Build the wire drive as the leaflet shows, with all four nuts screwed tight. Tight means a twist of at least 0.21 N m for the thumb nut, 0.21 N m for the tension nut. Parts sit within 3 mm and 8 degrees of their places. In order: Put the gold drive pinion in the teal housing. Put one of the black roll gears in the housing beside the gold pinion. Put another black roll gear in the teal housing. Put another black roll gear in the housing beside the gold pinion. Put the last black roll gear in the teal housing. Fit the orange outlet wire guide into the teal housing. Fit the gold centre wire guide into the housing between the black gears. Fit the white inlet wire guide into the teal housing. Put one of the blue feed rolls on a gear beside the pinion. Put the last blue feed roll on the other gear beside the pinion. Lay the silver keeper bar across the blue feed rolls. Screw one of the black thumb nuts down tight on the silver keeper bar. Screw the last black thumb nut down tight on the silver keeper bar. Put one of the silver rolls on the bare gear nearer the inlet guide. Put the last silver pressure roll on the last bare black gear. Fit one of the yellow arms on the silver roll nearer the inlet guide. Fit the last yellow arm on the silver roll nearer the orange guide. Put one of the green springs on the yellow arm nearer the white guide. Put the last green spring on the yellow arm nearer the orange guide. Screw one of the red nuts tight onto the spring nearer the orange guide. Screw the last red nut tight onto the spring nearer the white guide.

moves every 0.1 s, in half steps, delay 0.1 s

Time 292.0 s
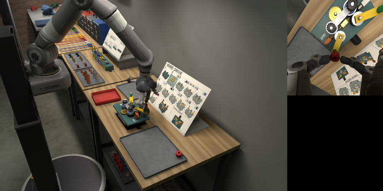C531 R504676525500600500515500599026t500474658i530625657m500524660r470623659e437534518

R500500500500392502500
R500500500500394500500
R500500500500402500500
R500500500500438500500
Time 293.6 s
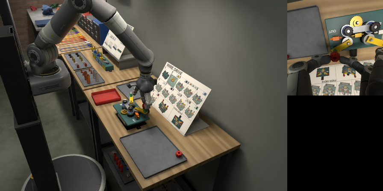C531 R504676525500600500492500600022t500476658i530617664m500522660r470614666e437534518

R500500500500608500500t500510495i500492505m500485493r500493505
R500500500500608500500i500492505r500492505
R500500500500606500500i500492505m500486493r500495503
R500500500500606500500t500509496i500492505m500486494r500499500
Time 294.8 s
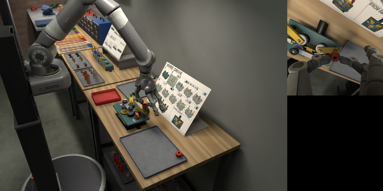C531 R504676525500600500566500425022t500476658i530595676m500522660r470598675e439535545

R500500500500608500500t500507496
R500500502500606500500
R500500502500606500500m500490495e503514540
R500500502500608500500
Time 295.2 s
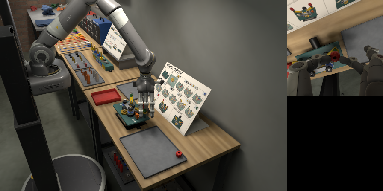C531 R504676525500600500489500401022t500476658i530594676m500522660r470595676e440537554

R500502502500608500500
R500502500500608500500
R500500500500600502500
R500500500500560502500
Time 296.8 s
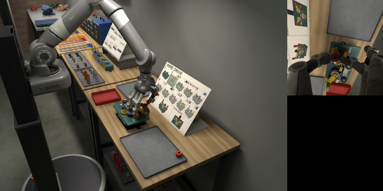C531 R504676525500600500431500427025t500475658i530595676m500524660r470595676e441540560

R498500500500388500500i500520489r500520488
R500498500502388500500i500519488r500519488
R500500500502388500500i500513490r500515489
R500500500500390500500i500510492
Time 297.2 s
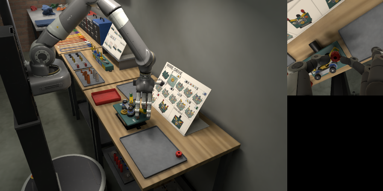C531 R504676525500600500500500400026t500474658i530613666m500524660r470613666e440537552

R500500500500390500500i500507494r500507495
R500498500500388500500
R500500498500388500500i500502498
R498500500500390500500
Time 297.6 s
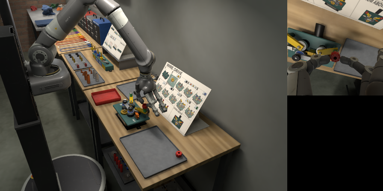C531 R504676525500600499583499444026t500474658i530624658m500524660r470624657e439534540

R500500500502390500500
R500498500500388502500
R500500500500388502500
R500500500500390500500
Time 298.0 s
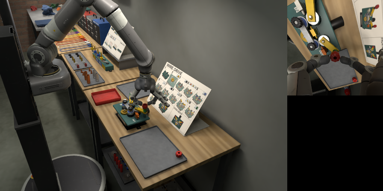C531 R504676525500600500596500527026t500474658i530624657m500524660r470624657e438533530

R500500500500390500500
R500500500500388500500
R500500500500388500500
R500500500500390500500
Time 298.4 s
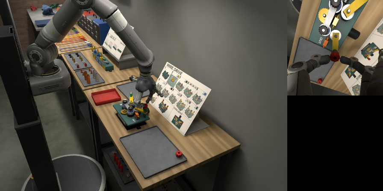C531 R504676525500600500542500591026t500474658i530624657m500524660r470624657e437534521

R500500500500390500500
R500500500500390502500
R500500500500396502500
R500500498502436500500
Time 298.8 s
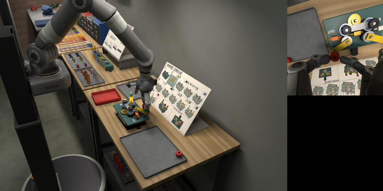C531 R504676525500600500460500592026t500474658i530624657m500524660r470624657e437536513

hold
R500500502500500500500
hold
R500500500
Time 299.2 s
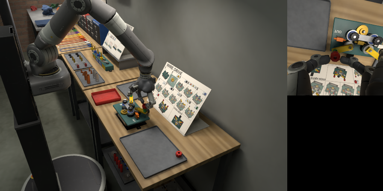C531 R504676525500600500443500582026t500474658i530624657m500524660r470624657e437536512

hold
hold
hold
hold
hold
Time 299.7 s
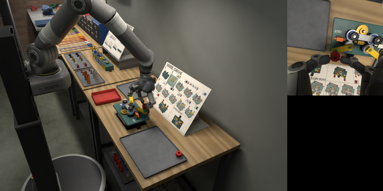C531 R504676525500600500444500583026t500474658i530624657m500524660r470624657e437536512

R500500498500502500500t500505500m500495500
R500500500500504500500
R500500500500510500500m500495500
R500500500500520500500t500501499m500496498
R500502500500552500500t500507495i500495505m500487493r500497503
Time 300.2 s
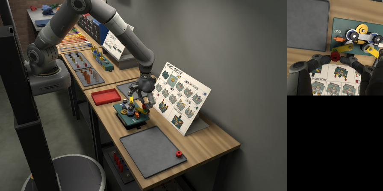C531 R504676525500600500449500586022t500476659i530624657m500522661r470624657e437536512

R500502500500586500500t500512492i500493506m500480488r500493506
R500500500500602500500t500514492i500493506m500477487r500493506
R500500500500604500500i500490508m500476487r500492506
R500500500500604500500i500494505r500492506
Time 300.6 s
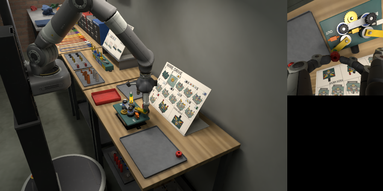C531 R504676525500600500512500599022t500476658i530615665m500522660r470618663e437534520

R500500500500604500500i500495503r500492506
R500500500500604500500r500492505
R500500500500602500500t500515492i500497502r500492505
R500500500500602500500i500494504
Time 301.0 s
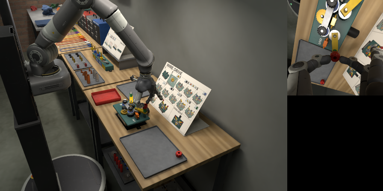C531 R504676525500600500580500560022t500476659i530608670m500522661r470608670e438533528

R500500498500604500500r500494504
R500500498500604500500i500497502r500495503
R500500500498602500500e502502532
R498500500498602500500r500499500
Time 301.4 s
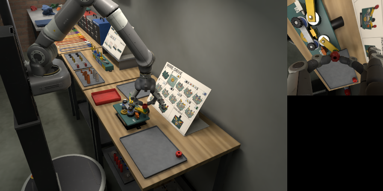C531 R504676525500600500599500485022t500476659i530604673m500522661r470602674e439534536

R498500500500604500500
R498500500500604500500i500501499r500499500
R498500500500604500500r500497501
R498500500500604500500
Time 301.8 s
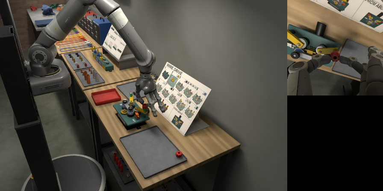C531 R504676525500600500559500419022t500476659i530604672m500522661r470600674e439535544

R500502500500598500500t500515491i500498501r500496502
R502502500500560500500i500496502r500496501
R502500500498520500500
hold
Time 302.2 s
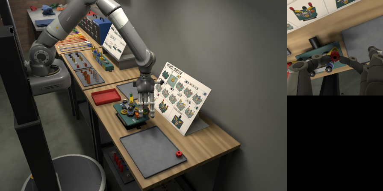C531 R504676525500600500506500400022t500476659i530602673m500521661r470595676e440536550

Ri500497501
hold
Ri500497501
R500500500500524500500i500496502
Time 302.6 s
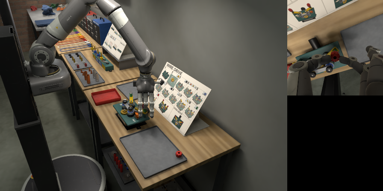C531 R504676525500600500506500400022t500476659i530598675m500521661r470594676e440536550

R500500500500566500500
R500502500500596500500
R498502500500604500500
R500500500500604500500
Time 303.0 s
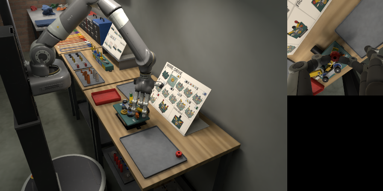C531 R504676524500600500447500415022t500476659i530595676m500521661r470594676e441539558

R500502500500604500500
R500502500500580500500
R500500502498536500500
hold
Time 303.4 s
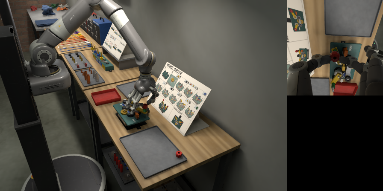C531 R504676524500600500410500456022t500476659i530595676m500522661r470594676e441543565

R500500500500502500500
hold
Rt500508496m500487494
Rt500501500m500499500
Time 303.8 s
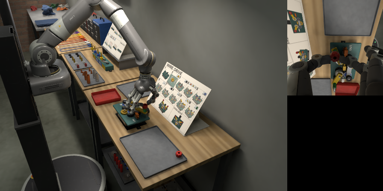C531 R504676524500600500410500456022t500476659i530595676m500521661r470594676e441543565

Rt500498500m500501500
R500498502t500497500m500503500
Rt500495500m500505500
R500498500t500493500i500508496m500507500r500509496
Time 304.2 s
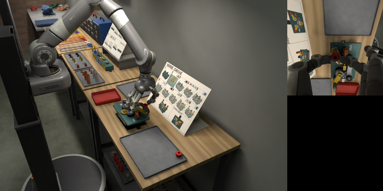C531 R504676525500600500410500457026t500474659i530595676m500523661r470594676e441543565

R505492492500490500500t500495499i500517491m500505499r500519490
R513484479500474500500i500517490r500518490
R525490462500454500500t500499499i500515490r500516490
R536508444500430500500i500511491r500512491
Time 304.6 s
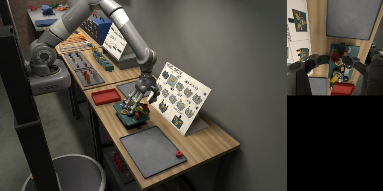C531 R507674520500600500420500440036t500469658i530613667m500529660r470613666e442542561

R544522433500414502500i500511491r500510492
R549526429500408500500i500508493r500507494
R547526429500408498500t500501500
R547526427500406498500
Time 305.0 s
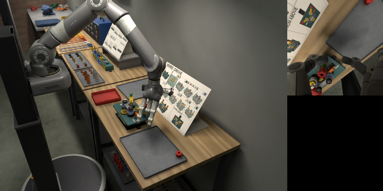C531 R517679505499600499477499403037t500469658i530623658m500529660r470623658e451548544

R547528427500406500500i500501499r500501499
R547528425500406500500
R549528427500408498500
R549528427500408496500
